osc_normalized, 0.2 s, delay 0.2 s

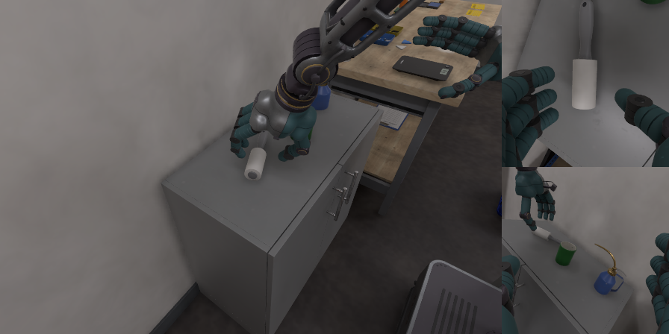R 615 -293 268, 81 58 -7, 56 -73 40, 202, tips 0 -119 232, 37 116 235, 0 116 235, -37 116 235. L 907 182 109, 41 -14 -90, -84 -43 -31, 91, tips 0 61 232, 37 -58 234, 0 -58 234, -37 -58 234. Camera 549 698 636, 45 -56 -69, -80 -60 -3

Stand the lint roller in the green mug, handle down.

[-0.001, -0.002, 0.000, 0.000, 0.000, -0.001, -1.00, 0.000, 0.000, 0.000, 0.000, 0.000, 0.000, 0.000, 0.000, 0.000, 0.000, 0.000, 0.000, 0.005, -0.005, -0.007, 0.010, 0.000, -0.004, 0.09, 0.000, 0.000, 0.000, 0.000, 0.000, 0.000, 0.000, 0.000, 0.000, 0.000, 0.000, 0.000]
